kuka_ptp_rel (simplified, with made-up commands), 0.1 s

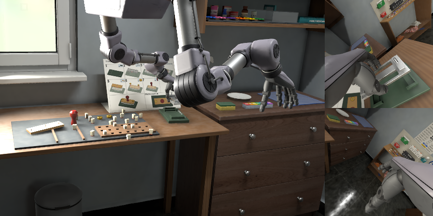R joints -19 28 129 16 -71 18, 384 -348 1072, 0 0 -100, 100 0 0, 96, tips 15 -12 123, 26 105 124, 5 106 125, -16 106 122, -40 102 103. L joints 15 16 68 46 -49 -41, 549 343 902, 8 -9 -99, -91 40 -10, 52, tips 15 -11 125, 23 -78 125, 5 -79 125, -12 -42 56, -28 -40 51. Torso joints 668. Base. Camera -687 -1052 1413, 61 74 -29, 78 -62 6

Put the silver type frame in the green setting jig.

L: PTP_REL {A1 0.40, A2 -0.21, A3 -1.48, A4 0.47, A5 0.76, A6 -1.07}
L: GRIP(37.9)
